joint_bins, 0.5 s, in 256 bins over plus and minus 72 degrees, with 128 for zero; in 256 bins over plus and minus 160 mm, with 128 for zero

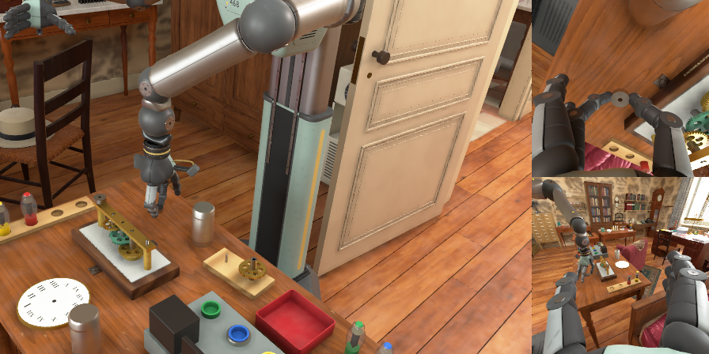R joints 5 59 12 91 -65 46 121, 536 -347 357, 41 91 -7, 91 -40 8, 126, tips 0 -75 145, 23 74 147, 0 74 147, -23 74 147. L joints 94 20 -128 95 -53 1 19, 503 121 55, -1 -1 -100, 82 57 -1, 21, tips 0 20 144, 23 -79 145, 0 -18 146, -23 -77 146. Torso joints 816. Base. Camera 1090 978 791, -64 -57 -52, -71 70 10

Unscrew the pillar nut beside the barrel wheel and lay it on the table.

128 128 128 128 128 128 128 255 128 128 128 128 128 128 128 128 128 128 128 128 117 127 133 123 126 121 103 13 128 128 128 128 128 128 128 128 128 128 128 128 128 128 128 128
